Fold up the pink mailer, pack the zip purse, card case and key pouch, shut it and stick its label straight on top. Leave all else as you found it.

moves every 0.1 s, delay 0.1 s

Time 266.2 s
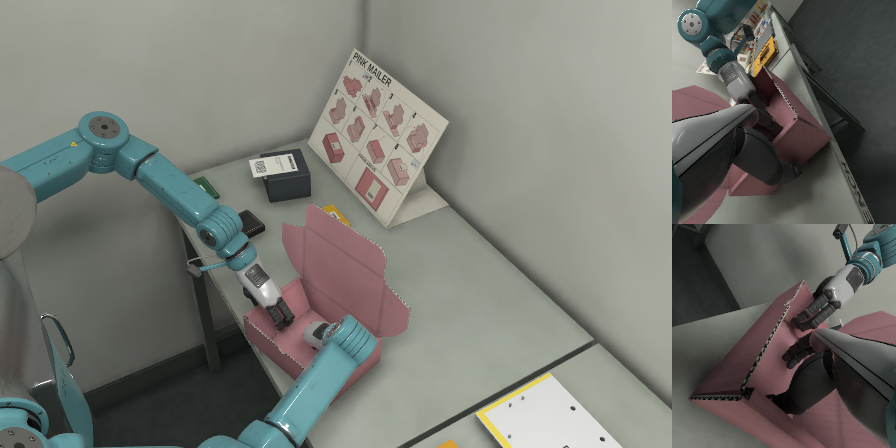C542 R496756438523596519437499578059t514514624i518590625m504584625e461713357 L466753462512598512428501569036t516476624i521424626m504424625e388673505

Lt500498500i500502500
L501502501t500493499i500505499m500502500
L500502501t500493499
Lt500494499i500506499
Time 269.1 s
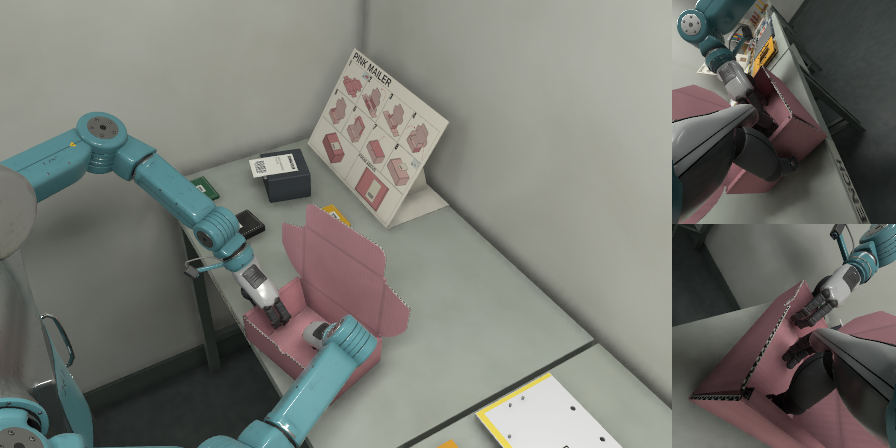C542 R496756438523596519437499578059t514514624i518590625m504584625e461713357 L465753463513598512427501569020t515466623i520431625m504431625e386674506

L499504501499500500500t503479492i500518494
L499503502498500499500
L499503502497500497500t503478491i499519494m500509497
L499503501495500496500t503477490i499520494m500510497
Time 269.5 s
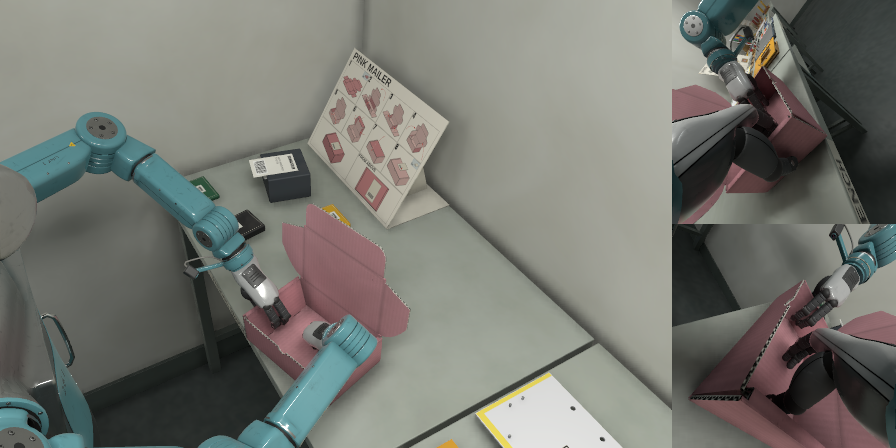C542 R496756438523596519437499578059t514514624i518590625m504584625e461713357 L465754463514598511427503569018t515465623i521432625m504432624e385675506

L500502500495500495500
L501501500495500494500
L502500498495501495500t504480492m501506499
L503499498t504480492
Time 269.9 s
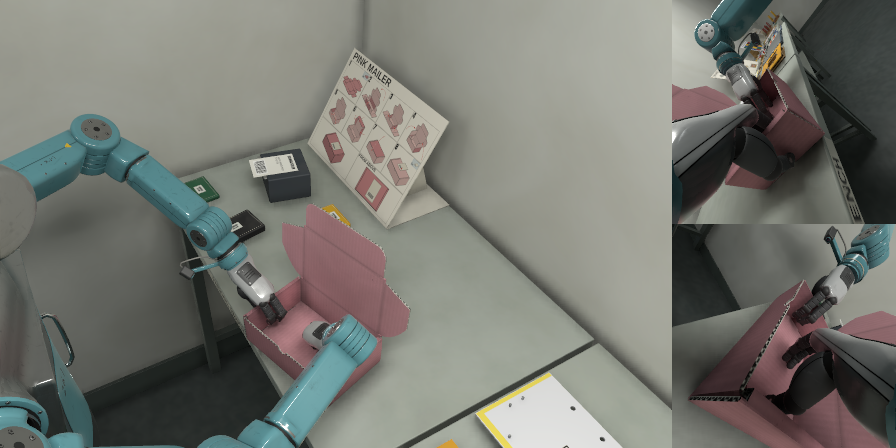C542 R496756439523596519437499578059t514513624i518590625m504584625e461713357 L464754464521598505428512568005t515460621i520441623m504439622e381677508

Li500512496
Lt504479491m500505498
Li500513495
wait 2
L504501497502500502500
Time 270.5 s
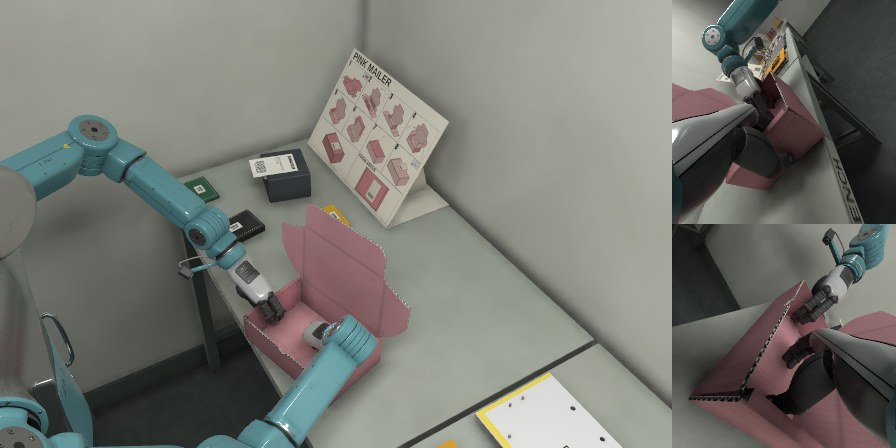C542 R496756439523596519437499578059t514513624i518590625m504584625e461713357 L464754464523597502428515568004t515459621i520441624m504439623e380678508

L504501496504500504500
R501518495 L504502496506500507500
L504503496507500509500t503484493i500509496m500504498e519490492
L504503497506501508500t501494498i500503499m500501499
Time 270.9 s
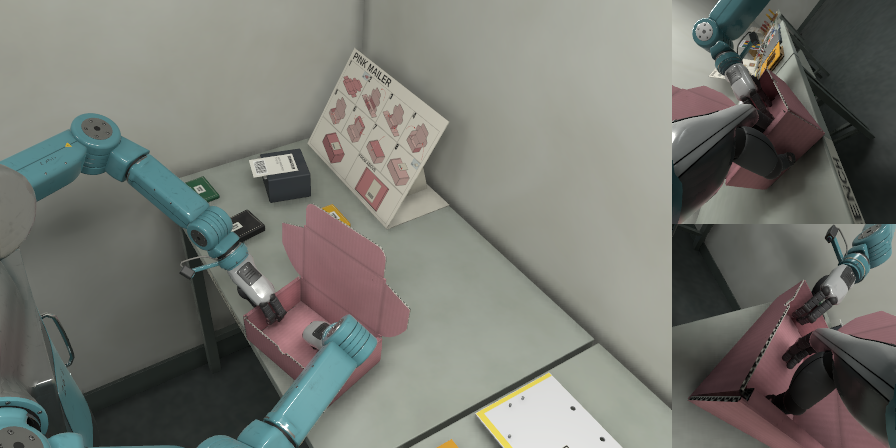C542 R496756439523596519437499578059t514513624i518590625m504584625e461714357 L464754464517598508427507568004t515460622i520441624m504440623e383676507

L504503497504501505500t500501500i500499500m500499500
L503503498i500498501m500498501
L502503499501500501500t500501500i500497501m500497501
L502501499i500497500m500496500
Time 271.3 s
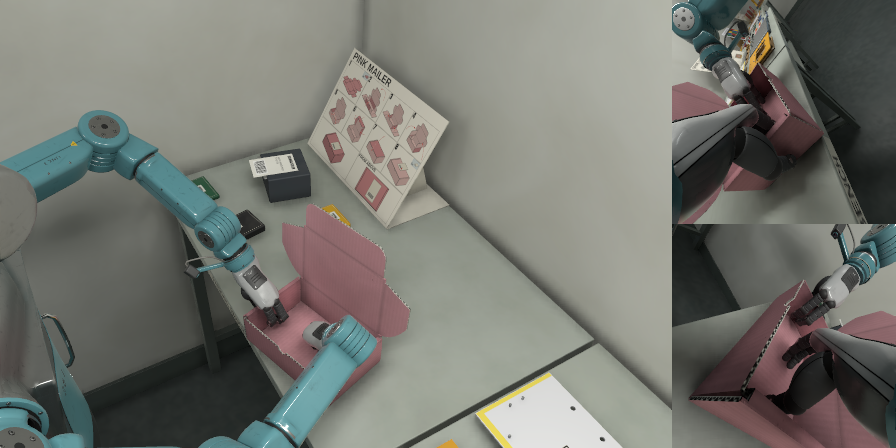C542 R496756438523596519437499578059t513513624i518590625m504584625e461714357 L464754463510598514427497569007t514462622i521441624m504439623e388673505

Lt501507500i500494500m500494500
Lt501511501i500494501m500495501
Lt501513502i500495501
Lt500507502i500497501m500498502
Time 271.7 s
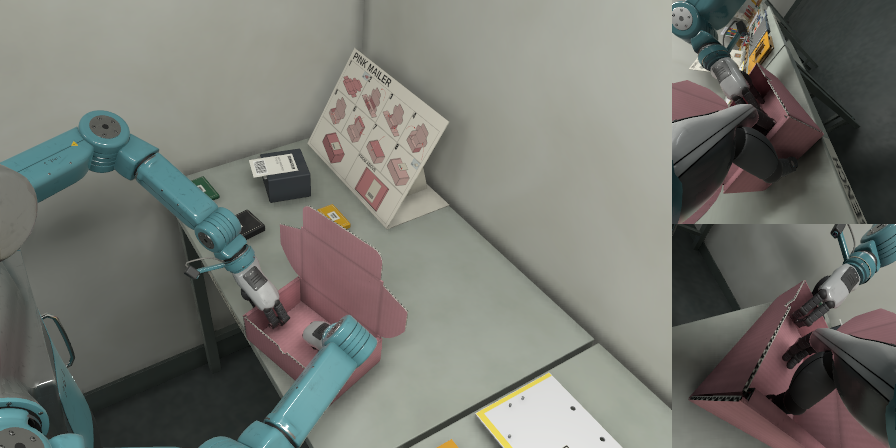C542 R496756438523596519437499578059t514513624i518590625m504584625e461714357 L464754463510598515427497569020t515469623i521435624m504433624e388673505

hold
Li500498500
Lm500499500
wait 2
L501490502497501499500
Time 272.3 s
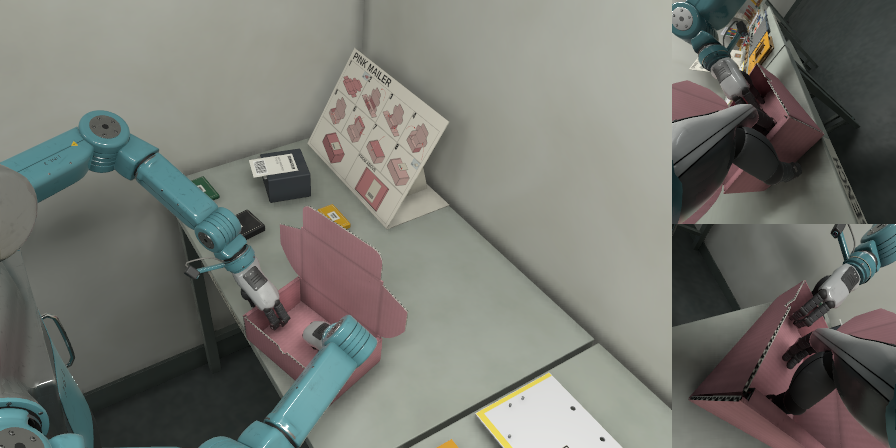C542 R496756438523596519437499578059t514513624i518590625m504584625e461714357 L464754463510598515427497569030t515476625i521431625m504431625e388673505

L501478502493502497500
L501466503490502495500
L500462505489502495500
L496472511491502497500
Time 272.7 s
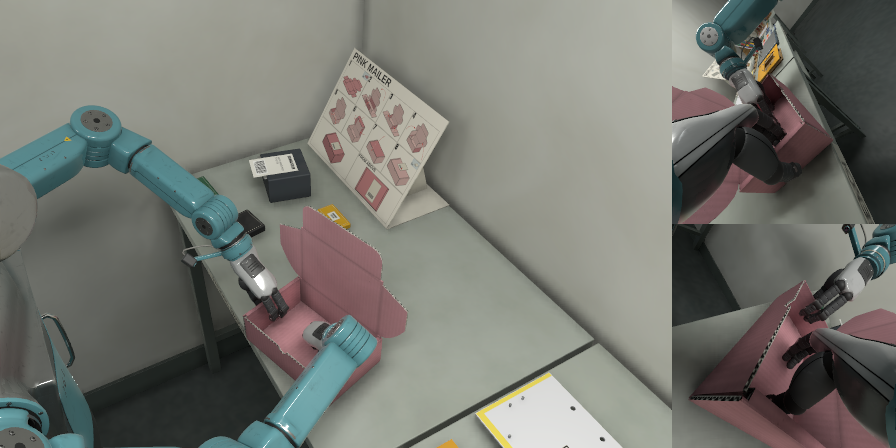C542 R496756438523596519437499578059t514514624i518590625m504584625e461714357 L464745463514599506429506570030t515476625i521431625m504430625e383671508

L494488515495501498500
L495502513
L498511507
L501515503
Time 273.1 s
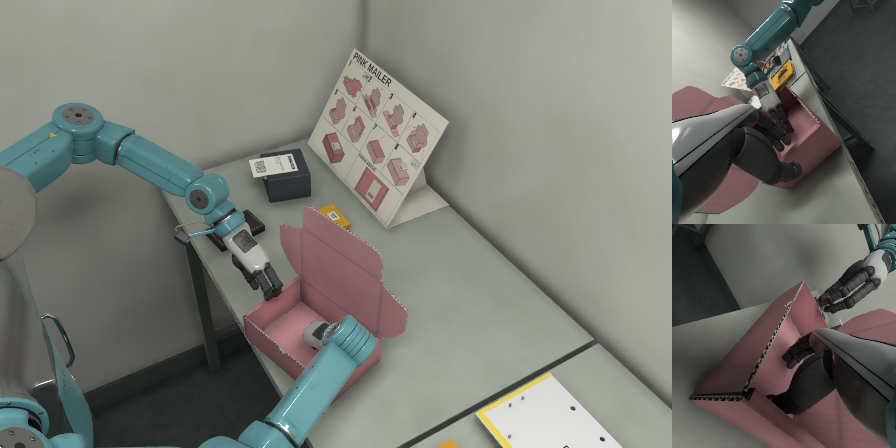C542 R496756438523596519437499578059t514513624i518590625m504584625e461714357 L462738468518598498430514570030t515476625i521431625m504430625e375673511

L502515501
L501517502500500502500e504504498
L500518502i501499501
hold
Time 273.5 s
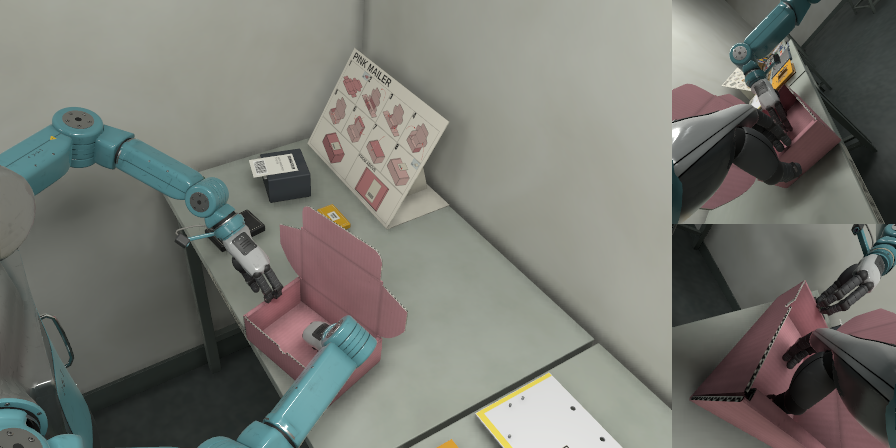C542 R496756438523595519437499578059t513514624i518591625m504584625e461714357 L462740468520598496431516570029t515476625i521432624m504432624e375674511

L499517503m500498503
hold
Li500497502m499497503
L499516503m499497503
L499511503
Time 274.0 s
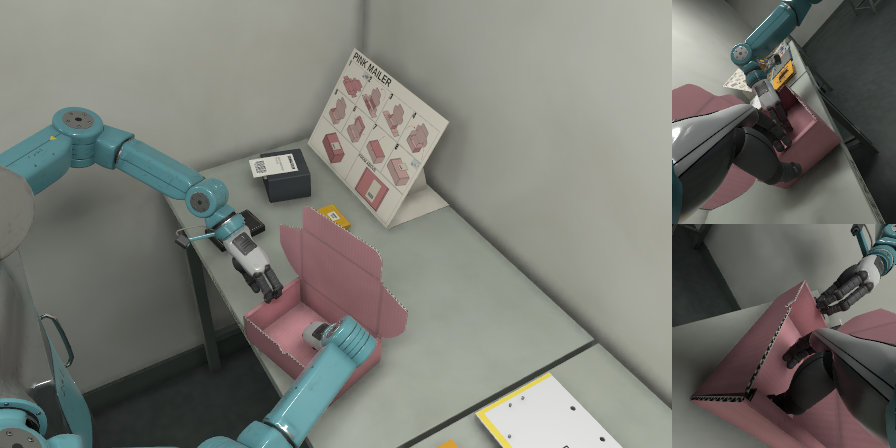C542 R496756438523595519437499578059t513514624i518590625m504584625e461714357 L462740468520598496431517570028t515476625i521432625m504432624e375675511

L500505502i501496501m499496503
R501517496 L503499500503500504500
R501515496 L507494497506499504500t500501500i501496501m500496503
R501508496 L512496492509497504500i500498500m500498501
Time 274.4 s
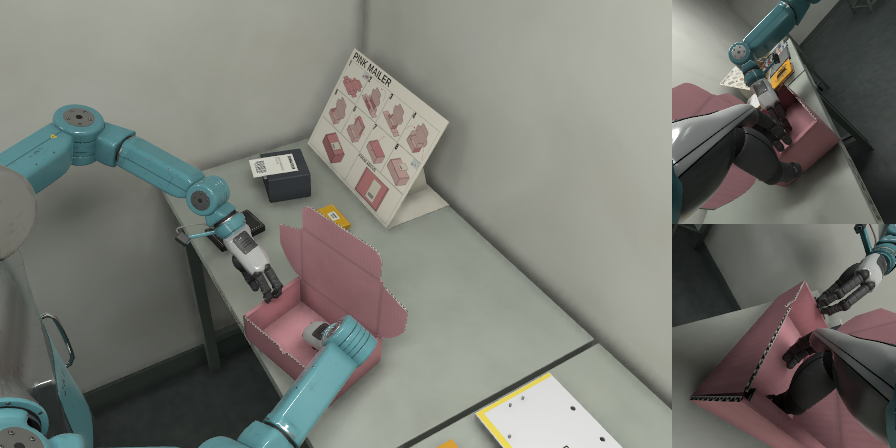C542 R496756438523596519437499578059t513514624i518590625m504584625e461714357 L462739468517599499430513570032t515476625i522429626m503429627e375673511

R501499496 L514504490511496504500i499501499m501501499
R500486497497502500500 L511514492508497503500m500502498e525489488
R500472500499505501500t500498500i502493500 L506520496504499502500
R499462502500508502500i500495500 L501520499
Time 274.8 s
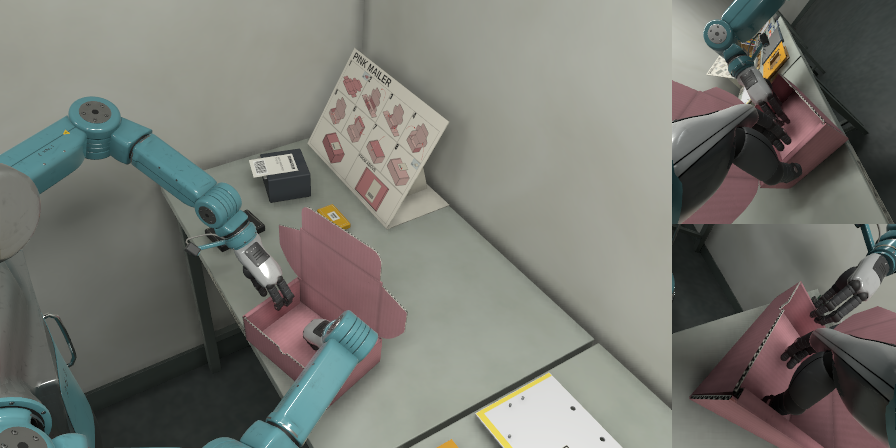C542 R496752437522596516439501579060t515511624i521588625m504584625e461713357 L467742465512599512427501568032t515476625i521429626m504429626e385667507

R498459503500511503500 L500518500501500500500t500497500i500503500m500504499
R499460502501512504500 L500511500t500495500i500505500m500506500
R500465500501513505500e509491495 L500505499t500495500i500505500m500506500
R503477496502513508500e510492490 Lt500495500i500505500m500505500
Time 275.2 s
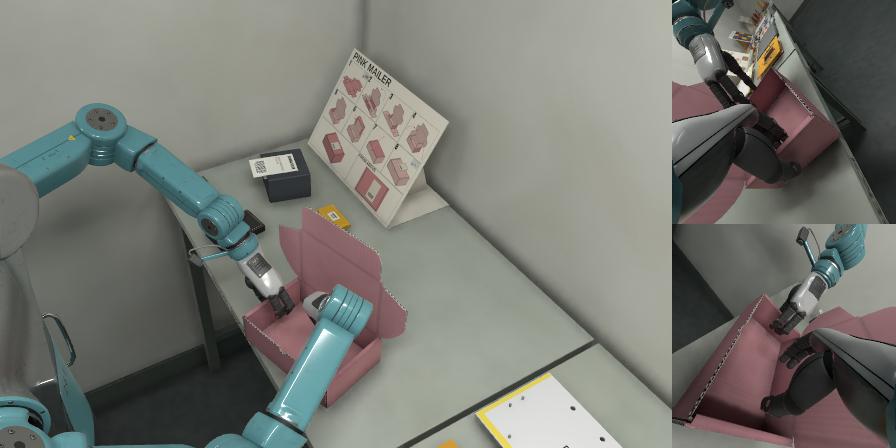C542 R496735438520597514453497588059t515510624i521584625m504584625e464710356 L467748465512598513427500568025t515473625i521433626m504434626e387669506

R506489491502513510500e506498488 Lt500495500i500505500m500506500
R507496489502513511500 Lt500496500i500505500m500506500
R506497488502513511500 Lt500495500i500506500m500506500
R507497488502513511500 Lt500495500i500506500m500506500
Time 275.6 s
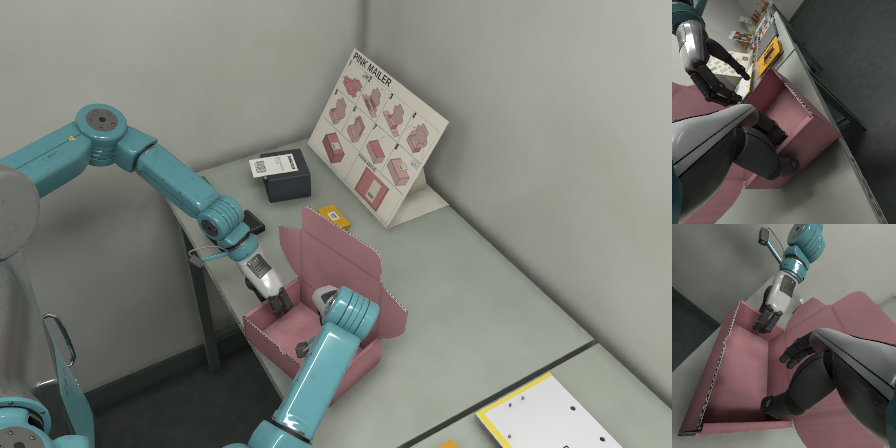C542 R497730435510599514470490595059t515510624i521584625m504584625e466709351 L467748464512598513427500568015t515469625i521438626m504440626e387670506

R507498488502513512500 Lt500495500i500506500m500506500
R507498488502513512500 Lt500499500i500506500m500501500
R507498488502513511500 Lt500500499i500506500
R507498488502513511500 Lt501493498i500503499m501504498
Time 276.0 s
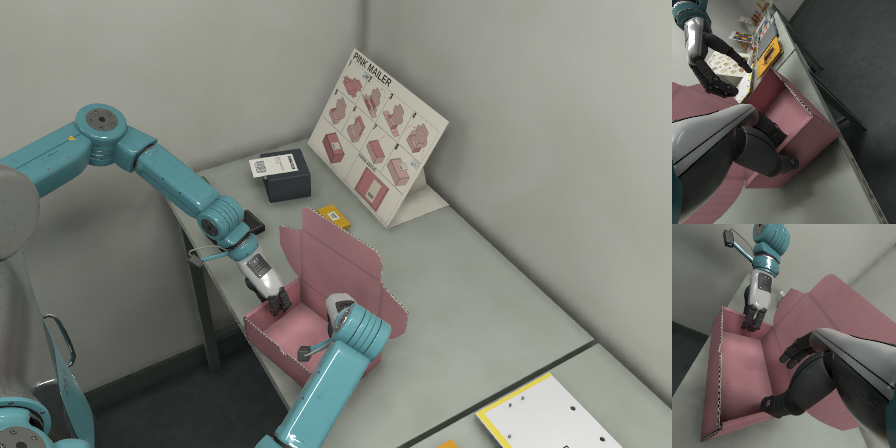C542 R500728429495598517494483598059t515510624i521584625m504584625e466711347 L467748464512598513427500568008t515467625i521444626m504444626e387670506

R507498488502513511500 Lt501484495i500507496m501507497
R507497487502513511500 Lt502476492i499511494m501509496
R506498487502513511500 Lt502476491i499513494
R506497488502513511500
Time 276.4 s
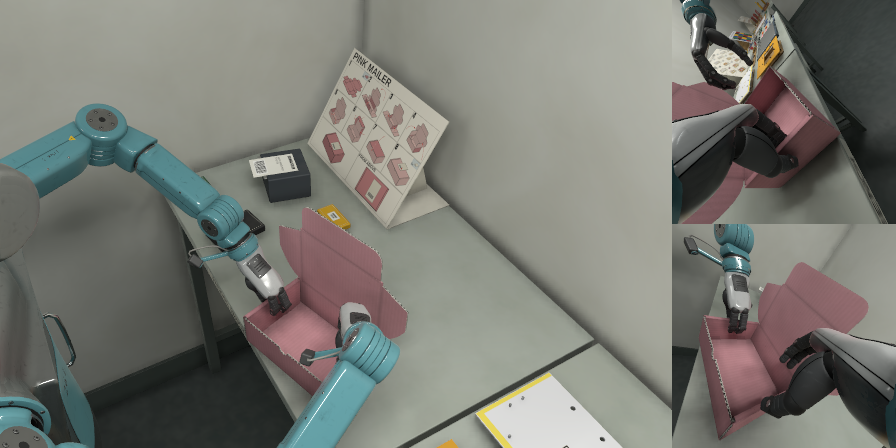C542 R502727425484596522513480597059t515510624i521584625m504584625e465714343 L467748465512598513427500568005t515465625i521446625m505445626e387670506

R507498488502513512500 Lm500509496
R507498487502513512500
R506498487502513511500
R505498490501510508500
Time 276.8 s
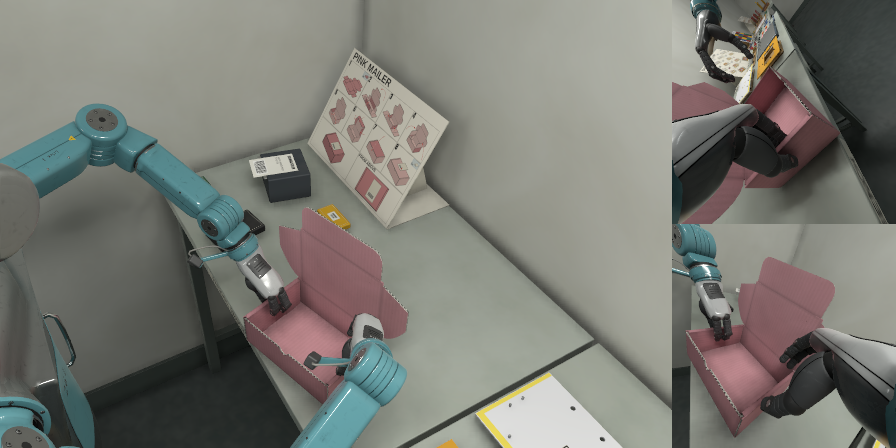C542 R504726420472592529535481592059t515510624i521584625m504584625e463716338 L467748464512598513427500568004t515464624i521445625m505445626e387670506

R504499494501507506500
R502500497
hold
hold
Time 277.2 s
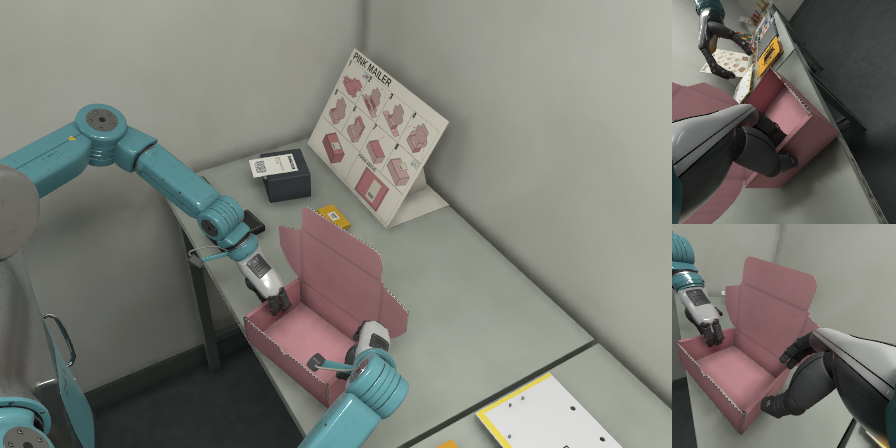C542 R505725417468588534547483587059t515510624i521584625m504584625e462717336 L467748464512598513427500568004t515464624i521445625m504445626e387670506

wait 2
R499499500
R498499500 L499500500
hold
Lt503478492
R500500500
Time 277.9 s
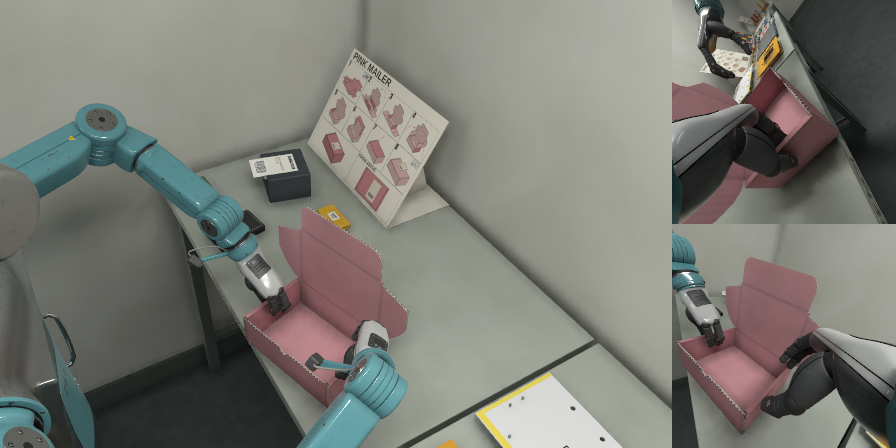C542 R505725417468588534547483587059t515510624i521584625m504584625e462717336 L467748464512598513427500568004t515464625i521445625m504445626e387670506

hold
R500500498500501501500t500496500i500504500m500504500 L501500501500501500500
R501500493500504503500t500493500i500507500m500507500 L506500505500503500500
R503501486501507505500 L513500509500506500500
R504503480502509508500i500504500 L520500513500509500500
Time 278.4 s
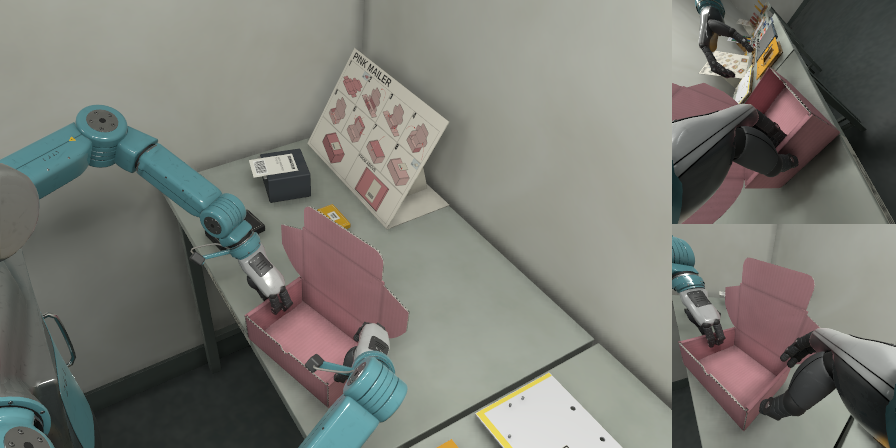C542 R505725415467588535549484585066t515507624i521587625m504587625e462718335 L468748465512598513428500570004t515464625i521445625m504445626e387670505

R505503476502511511500t500498500 L523500516500511500500
R505503474502513511500 L524499518500511500500
R505503473502513511500 L524499517500511500500
R505503473502512511500 L522500515500510500500
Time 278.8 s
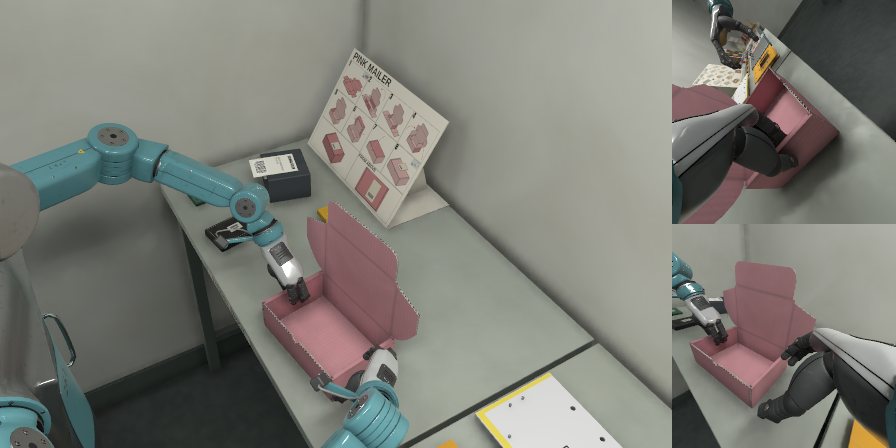C542 R507726404461580545567491574074t515502624i521591625m504591625e458721328 L478748473514599510441500581004t515464625i521445625m504445626e392678502

R505503474502512511500 L517500512500508500500
R504503474502513511500 L509500507501505499500
R504503474502513511500 L503500503
R504503474501512511500
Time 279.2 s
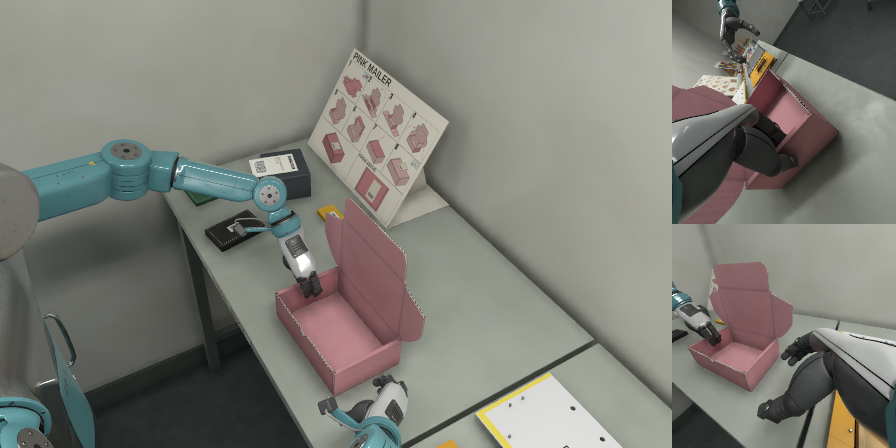C542 R508726395458573554579499562074t515502624i521591625m504591625e454724320 L484748476515599508449501586004t516464625i521445625m504445626e399682495

R504503476501511510500
R503502481501509508500
R502502487501506505500
hold
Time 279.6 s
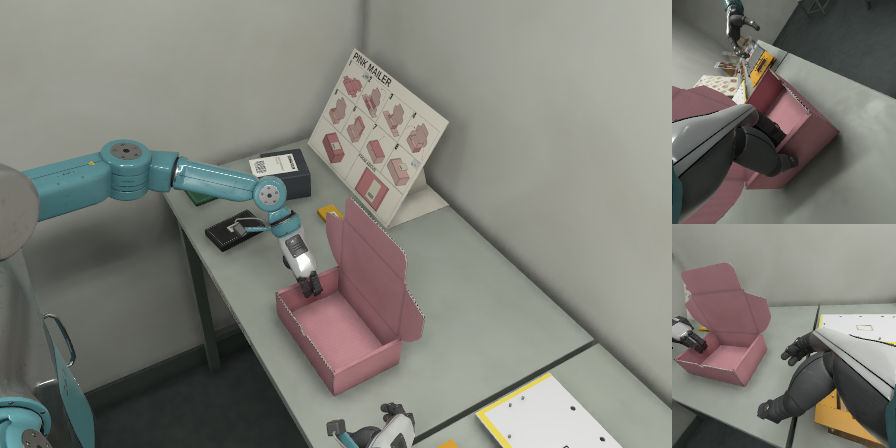C542 R510727385458566563587510548074t515502624i521591625m504591625e450725314 L484748476515598509450500586004t516464625i521445625m504445626e399682495

R500500499500501501500
hold
hold
Lt502486495i499509496m500506497
Lt500497499i500502499m500502499
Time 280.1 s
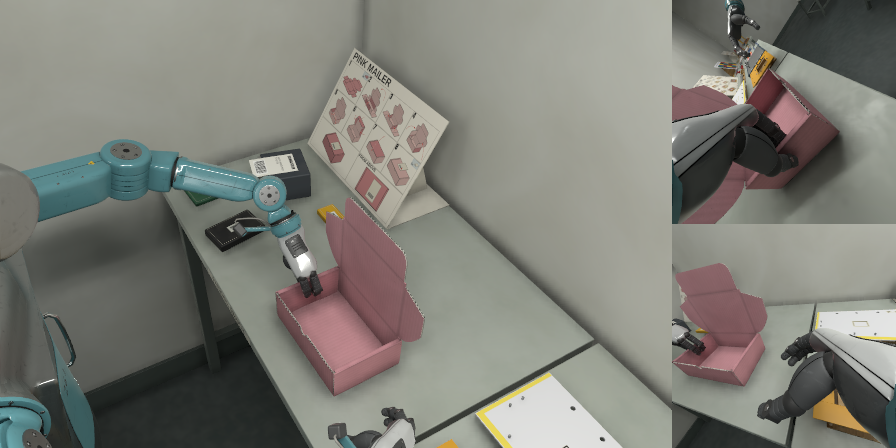C542 R510727384458564564588512546074t515502624i521591625m504591625e449725314 L484748477515598509450500586004t516464625i521445625m504445626e399682495

Lt500501500i500499500m500499500
Lt500501500i500498500m500498500
Lt500501500i500498500m500498500
Lt500502500i500498500m500497500
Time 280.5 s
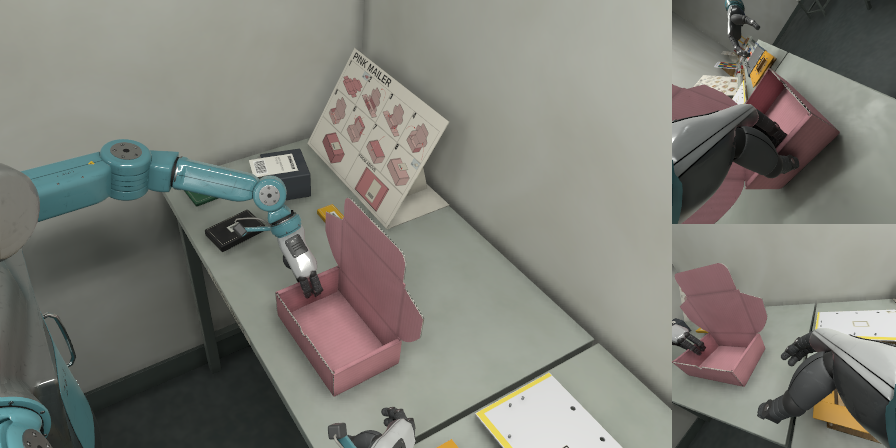C542 R510727384458564564588511546074t515502624i521591625m504591625e449725314 L484748477515598509449500586009t515467625i521443625m504443626e399682495

Lt500506500i500493500m500493500
Lt500511500i500488500m500488500
Lt500509500i500489500
Lm500493499
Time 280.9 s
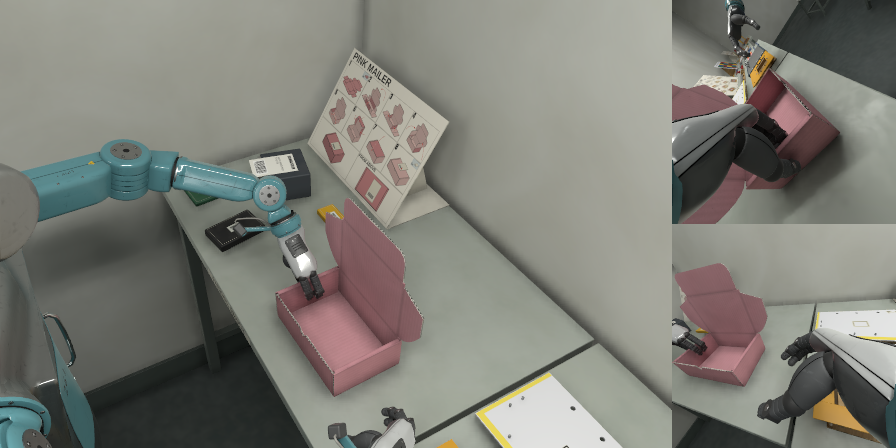C542 R510727384458564564588511546074t515502624i521591625m504591625e449725314 L484748477515598509449500586025t515474625i522434625m504434626e399682495

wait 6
Lt500499499
hold
hold
L500498500
L499492500
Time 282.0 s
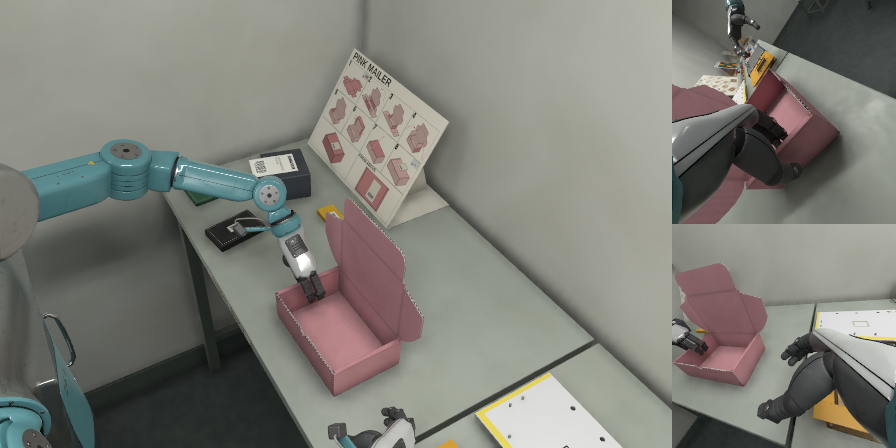C542 R510727384458564564588511546074t515502624i521591625m504591625e449725314 L484748477515598509449500586032t515476624i522430625m504429625e399682495

L498481499e497486506
L495473500e494481509
L490472503499500501500e489482512
L482478509t500505500i500495500m500496500
